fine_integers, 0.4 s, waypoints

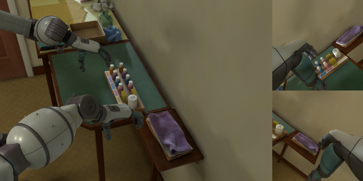R 605 -409 231, 17 0 -99, 98 14 17, 100, tips 21 -2 153, 30 118 155, 5 118 155. L 600 6 230, 17 -1 -98, -97 14 -17, 100, tips 21 3 154, 30 -118 155, 6 -118 155. Base. Camera 379 -1128 1134, 26 68 -68, 94 -33 3
60544,-40874,23147,19694,22708,1672,10010,2113,-240,15331,2979,11774,15459,550,11845,15488,59989,607,22956,-19713,22737,-1834,10013,2113,254,15353,3009,-11839,15503,554,-11759,15500,0,0,0

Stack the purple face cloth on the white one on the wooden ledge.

56825,-40492,23623,19684,22677,1706,9998,2124,-186,15326,2973,11743,15451,554,11867,15488,56744,5896,23388,-19742,22751,-1701,10019,2125,171,15353,3004,-11859,15499,560,-11735,15497,-17,0,0
